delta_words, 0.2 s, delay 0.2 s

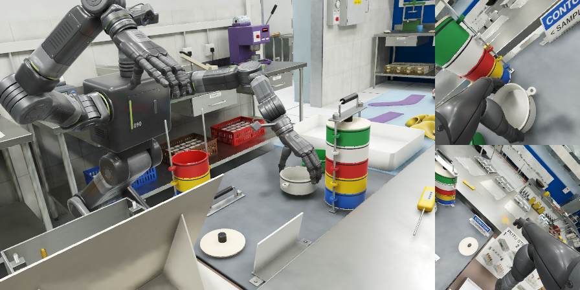R -140 145 733, 0 100 0, 79 0 -61, 96, tips 15 -36 106, 21 130 107, 4 130 108, -13 130 105, -31 124 85. L 207 485 989, 0 100 0, -69 0 73, 96, tips 16 12 122, 21 -109 121, 4 -108 125, -13 -105 122, -28 -103 103. Base. Camera 542, -3 34 94, 100 9 0

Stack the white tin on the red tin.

R left 1 up 1 away 1i500500500m500500501r500500500l500502499 L left 9 up 92 tipaway 0 close 5t499485503i500507502m500512502r501503501l500500500 B500500500
